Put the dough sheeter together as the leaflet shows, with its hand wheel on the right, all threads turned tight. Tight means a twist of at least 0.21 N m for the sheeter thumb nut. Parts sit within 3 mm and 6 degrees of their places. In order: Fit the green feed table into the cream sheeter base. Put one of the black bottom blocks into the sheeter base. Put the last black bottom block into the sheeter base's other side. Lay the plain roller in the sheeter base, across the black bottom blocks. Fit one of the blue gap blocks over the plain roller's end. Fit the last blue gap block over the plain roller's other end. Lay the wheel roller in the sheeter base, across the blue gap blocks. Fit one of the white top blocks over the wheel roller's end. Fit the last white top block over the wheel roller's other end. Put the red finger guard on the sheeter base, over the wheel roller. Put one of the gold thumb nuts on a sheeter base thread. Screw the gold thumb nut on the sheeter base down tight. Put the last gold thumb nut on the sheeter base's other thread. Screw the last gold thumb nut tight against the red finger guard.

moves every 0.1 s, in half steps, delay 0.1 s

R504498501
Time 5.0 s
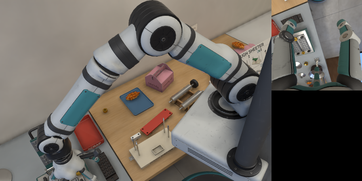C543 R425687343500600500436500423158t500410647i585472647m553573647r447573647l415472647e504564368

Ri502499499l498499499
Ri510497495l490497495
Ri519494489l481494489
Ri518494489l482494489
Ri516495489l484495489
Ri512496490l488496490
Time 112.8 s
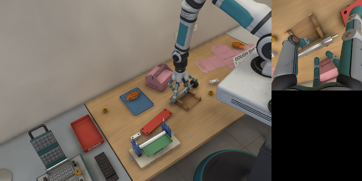C543 R538747507500600499433500574058t500463647i609464633m522530647r478530647l388464630e560587487

R518508530
R508502512
R504498501500500500500
R502498498
hold
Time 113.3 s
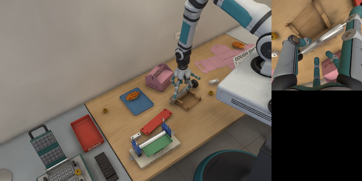C543 R541749513500600500437500577058t500463647i609464633m522530647r478530647l388464630e562589490

hold
R498516498
R496542497500500498500
R496554497
R498550498
R502532498
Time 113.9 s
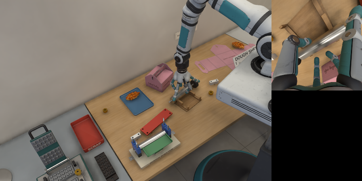C543 R540757513501600500437501577058t500463647i609464633m522530647r478530647l388464630e558598492

hold
R502500500
hold
Ri504499496l499500499
Rt500504500m498497500r502497500
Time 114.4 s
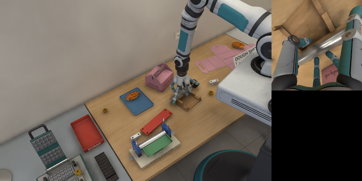C543 R540760513501600500437500577058t500463647i609464633m522530647r478530647l389464631e558600492

R502500498t500507500m496494500r504494500
Rt500510500m494492500r506492500
R502500500t500511500m493491500r507491500
Rt500505499i504499497m497497499r502497499
Rt500512494i501500499m494492495r506492495l501500500
Rt500522487i498501501m490485490r510485490l503501503
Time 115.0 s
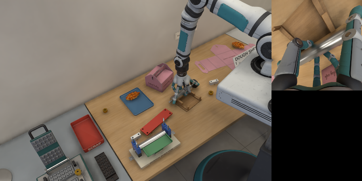C543 R540761513501600500437500577041t500471648i610464632m516523647r484524647l390464632e558600492

Rt500524485i494502505m489483489r511482489l506502505
Rt500526485i494502505m489481489r511481489l506502505
Ri494502505l506502505
Ri494502505r510480489
Ri494502504l504502503
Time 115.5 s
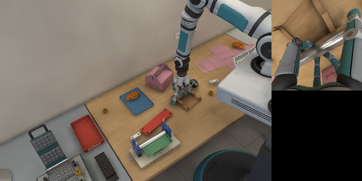C543 R540761513501600500437500577038t500473646i603467637m515523645r486523645l396465637e558600492

Ri497501502m490480490l499500500
Ri505498496l493498494
Ri505498496l488496489
Ri505498496l490497491
Ri505498496l492499493
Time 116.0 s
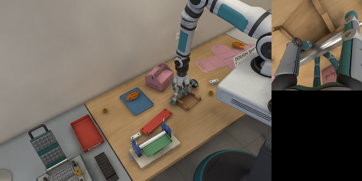C543 R540761513501600500437500577038t500473646i603466637m515522646r485523645l393464635e558600492

Ri505499495l495499495
Ri505499495l498500499
Ri505499495l499499500
hold
hold
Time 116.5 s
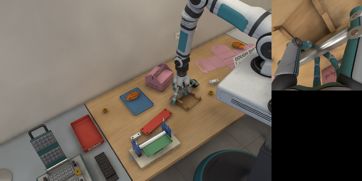C543 R540761513500600500437500577038t500473646i610465631m515522646r485523645l390464631e558600492

hold
hold
R502496498
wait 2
R502492498
R502484498
R502474500
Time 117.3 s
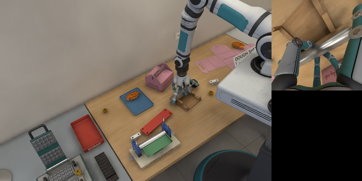C543 R540760513500600500437500577038t500473646i611464630m515522646r485523645l392464633e558599492

R502468500
R502466500
R502476498
hold
hold
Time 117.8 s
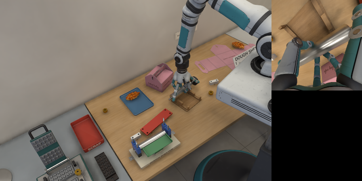C543 R540754512500600500437500577038t500473646i611464630m515522646r485523645l392464633e559594491

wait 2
R502496500
hold
R502498500
hold
R502496500
hold
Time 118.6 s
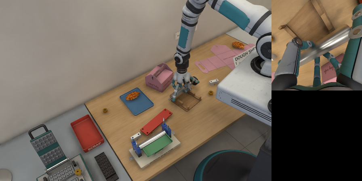C543 R540755513500600500437500577038t500473646i611464630m515522646r485523645l392464633e559594491

R502490500
R502470498
R499448494
R482434470
R465434442
R450444418
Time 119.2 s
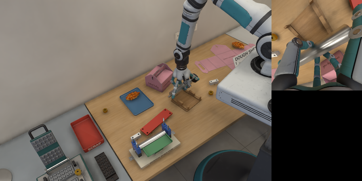C543 R537744508500600500437500577038t500473646i611464630m515522646r485523645l392464633e559583483

R442454408502500500500
R439462401504502503500
R441466402507506506500
R451474414509508506500
R458478426509508506500
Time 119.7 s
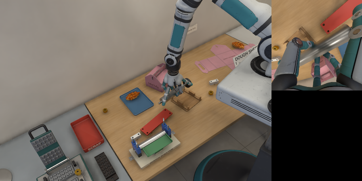C543 R521734484498600505439495579038t500473646i611464630m515522646r485523645l392464633e551575463

R463480431509508508500
R465478433509508508500
R467478432509508506500
R468476430511508506500
R464474419513508507500
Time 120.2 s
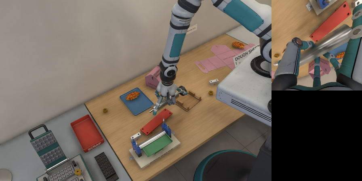C543 R510729465493599514445485582038t500473646i611464630m515522646r485523645l392464633e548571446

R459474405513510507500
R450476396512510509500
R449480395512510509500
R455492403511508504500
R461502412
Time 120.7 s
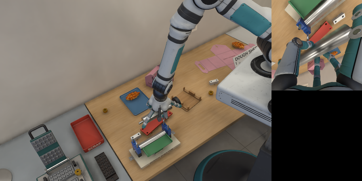C543 R497724439488596527453471583038t500473646i611464630m514522646r485523645l392464633e545571423

R470510430
R478510450500500502500
R489506473
hold
hold
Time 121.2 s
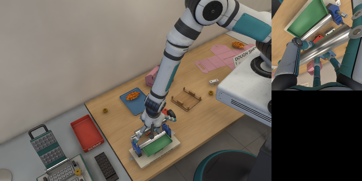C543 R490727425488595529454469583037t500473646i611464630m514522646r485522645l392464633e543576416

hold
hold
hold
R502512500500502500500
R500530500500504498500
R502544500
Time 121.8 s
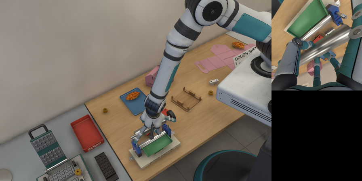C543 R490729426488595529455469584037t500473646i611464630m514522646r485522645l392464633e541579416

R502544498
R504538499
R504526501
R504512501
hold
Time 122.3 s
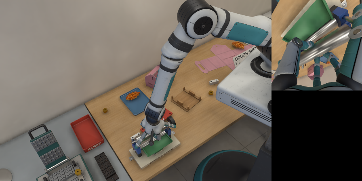C543 R490740426489595529455470584037t500473646i611464630m514522646r485522645l392464633e536587415

hold
hold
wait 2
R504500501
R504504501
R502506498
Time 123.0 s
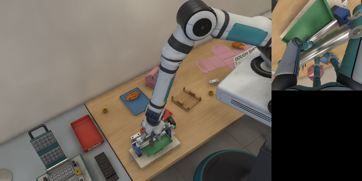C543 R490741426489595529456470584037t500473646i611464630m514522646r485522645l392464633e536587415

R502504498
R502504498
R502506500
R504506501
R504506501502498500500
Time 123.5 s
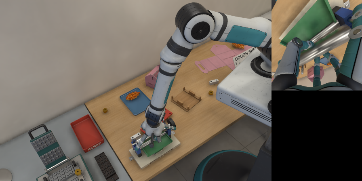C543 R490744426489595529456470584037t500473646i611464630m514522646r485522645l392464633e535590415

R504506501
R504504499
R504500499
Ri498500501
hold
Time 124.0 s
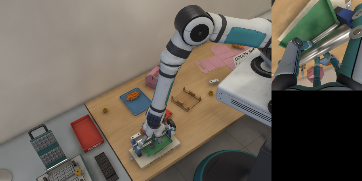C543 R490746426489595529455469584037t500473646i612464629m515522646r486523645l392464633e534591414

Ri496499502
R504500501t500523488i498499501m491482491r509482491l499500499
R504500501500502500500t500511495i499500500m496492496r504492496
Rt500499500i502501499m500499500r500500501l499500500
Rm501500500r499500500
Rt500499500m501500500r499500500
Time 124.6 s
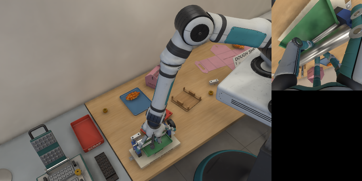C543 R490745426489595529455469584040t500471646i610463630m515523646r485524646l392464634e534591414

Rm500500499r499500499l499500499
R502500500t500499500m501501500r499501500l502500502
Rt500497500m502502500r497502500
Rt500496500m502502500r497502500l501500501
Rt500498500l499500499
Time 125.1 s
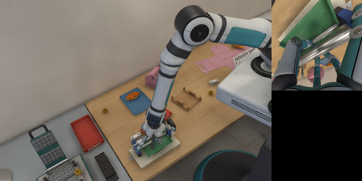C543 R490746426489595529455469584045t500469646i611463629m517525646r483526646l393464634e534591414

Ri500501500r500500499
Rr501500500
Ri501502500
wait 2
R502490498
R505480495
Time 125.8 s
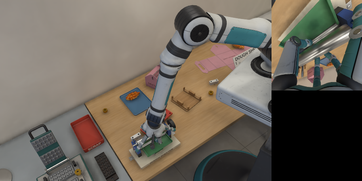C543 R490745425489595529455469584048t500467646i612465629m518526646r483527646l394465635e535591414

R506466491
R508456489i500499500m501501500r498500500l495499496
R506446493t500499500m502501500l496499497
R509440504r498501501l496499497
R524440534i500499500l496499496
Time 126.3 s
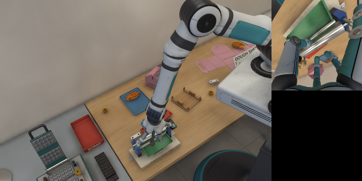C543 R491733424489595529455469584050t500467646i612464629m519527646r481527646l391464633e540581414

R541448566498502500500m501500501r499501501
R556460592496504499500l496499496
R562472603495504497500l496499496
R565480608495506497500l496499496
R565484608495506497500
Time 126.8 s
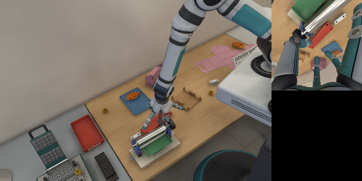C543 R505724447491596526458473586051t500467646i612463629m520527647r480528647l391464632e548568431

R568488606493506496500
R568490606492508498500
R568490606492508498500
R568492606495506497500
R568494606495506497500
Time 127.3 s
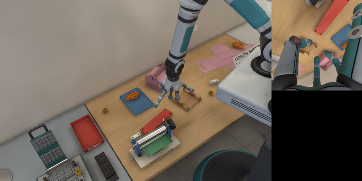C543 R523721476494598519462481591051t500467646i612463629m520527647r480528647l391464632e557563452

R568498604493508496500
R570502603492508498500
R575508602492506498500
R580516597495504497500
R583520591495504497500
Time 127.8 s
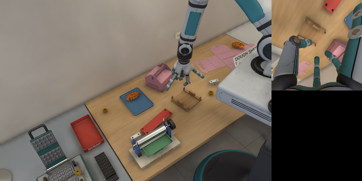C543 R542724503497599512468488594051t500467646i612463629m520527647r480528647l391464632e568565473

R589524584492506498500
R594526579492506498500
R599528572492506498500
R605528565492506498500
R608530558494506499500
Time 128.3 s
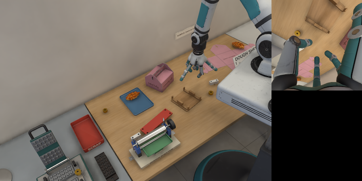C543 R568731524499600503474496596051t500467646i612463629m520527647r480528647l391464632e583572492

R608530549495506497500
R602528542496504497500
R591524535498502500500
R572518525
R552512515500500498500
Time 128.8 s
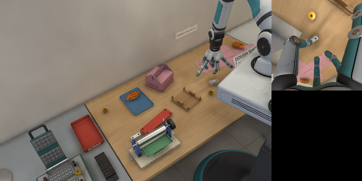C543 R593739535499600500477500597051t500467646i612463629m520527647r480528647l391464632e600579502

R527506508
hold
hold
hold
hold
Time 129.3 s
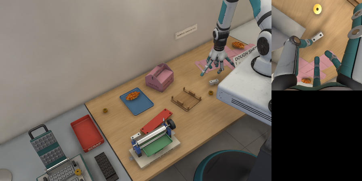C543 R596740536500600500477500597051t500467646i612463629m520527647r480528647l391464632e602580503

hold
hold
R498498498
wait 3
Rt500503501i496501503m498497500r502497500l498499498
Ri487504510l509503507
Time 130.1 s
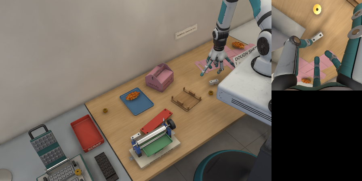C543 R596739536500600500477500597050t500467646i612464630m520527647r481527647l391464632e602580503

Ri487504510l507502506
Rt500501500i487504509
Ri486505508
Ri487504507l501500500
Ri489504505
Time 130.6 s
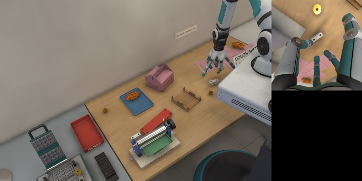C543 R596740536500600500477500597045t500470647i592470643m518524647r482525647l399467639e602580503

Ri491503503l500501500
Rl496499497
Ri494502501
Ri494502501
Ri494502501
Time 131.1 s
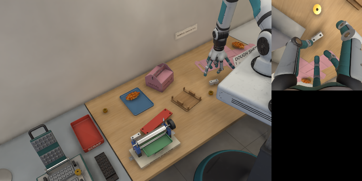C543 R596740536500600500477500597045t500470647i581474646m518524647r482525647l401468641e602580503

R500502498i494502501
R496522497i494502500
R495546497i495502500
R496560497i495502500
R498566498i495502500
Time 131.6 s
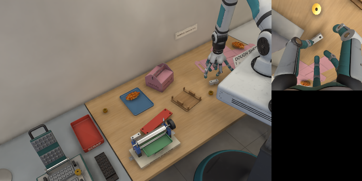C543 R595748536500600500477500597045t500470647i573477647m518524647r482525647l401468641e600588507

R500566498
R500562498i497501500
R500550498
R500538498
R500520498
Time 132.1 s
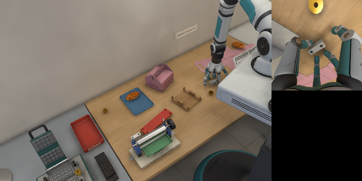C543 R595764536500600500477500597045t500470647i569478647m518524647r482525647l401468641e599602513

hold
hold
hold
Rt500505500i543486483m497497500r502497500l486495488
Rt500508500i544485482m495494500r504494500
Rt500511500m494491500r506491500
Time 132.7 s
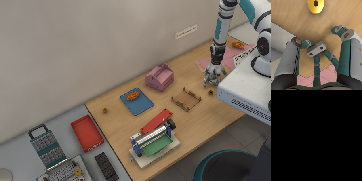C543 R595764535500600500477500597041t500472647i588472644m517523647r483524647l397466638e599602513

Rt500511500m493490500r507490500
Rt500506499r507490499
Rt500506499m496495499r503495499l496499496
Rt500504498m498497498
Rt500511495i497501503m495494496r504495496l499500499
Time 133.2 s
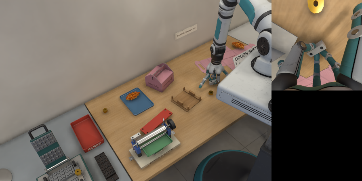C543 R595764535500600500477500597020t500482648i612463629m510514648r490514648l391464632e599602513

Rt500516491i495502505m493489493r507490493l502501502
Rt500517490i494502505m492488492r508488492l505502504
Ri494502505m493487492l505502504
Ri494502505l505502504
Ri494502505r506488493l506502504
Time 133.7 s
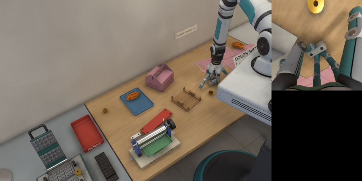C543 R595764535500600500477500597017t500484646i606465635m509514647r491514646l396466637e599602513

Ri494502504
Ri494502504r506487493
R498484498i494502504m494487493l504501502
R491460494500498500500i493502504l505501503
R471444484500492500500
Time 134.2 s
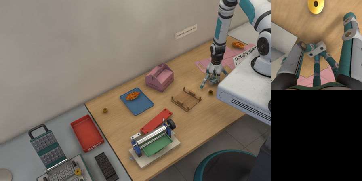C543 R595762535500600500477500597017t500484646i598468641m509514647r491514646l403469641e599599512

R443440468500482500500m495486493r505487493l504501502
R418444452500470500500i497501502m495486492
R406450439500458500500
R407460429500448500500t500516491i497501501l502501501
R411466420500444500500i500501500l503501501
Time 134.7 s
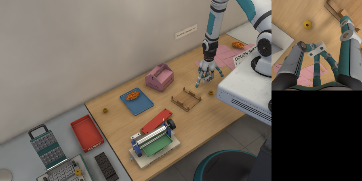C543 R576748524500600501452500588017t500483647i592470644m509514647r491514646l408470644e583585501

R417470409498444502500
R424472402498444502500i499501500
R432474398500444500500
R436474397500444500500
R436472397500444502500
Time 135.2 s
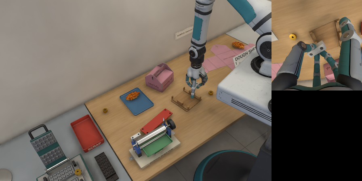C543 R554741499501600500414500551017t500483647i589471645m509514647r491514646l411471645e565577483

R436472397498444502500m496486493r504487493
R434468398498444500500
R428466403500444500500
R428466405500444502500
R426466405498444502500
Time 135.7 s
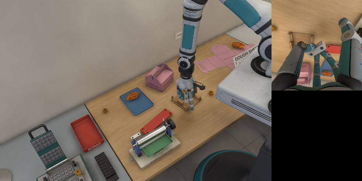C543 R536733472500600501400500501017t500483647i589471645m509513647r490514646l411471645e554570459

R424468406498444500500
R422472406498446500500
R425478409498454502500
R434486417500466502500
R447494430500480502500
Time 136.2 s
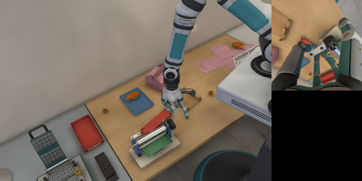C543 R515726446500600500411500455017t500483647i589471645m509513647r490514646l411471645e549567439

R460498447498490502500
R476500466
hold
Rm497486493r503486493
hold
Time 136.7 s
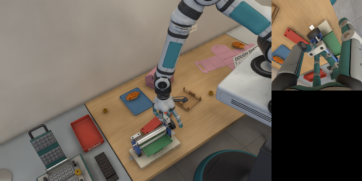C543 R507726436500600500414500449017t500483647i589471645m509513647r490514646l411471645e547569434

hold
hold
hold
R504498501
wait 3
R502500500
R504504501500500498500
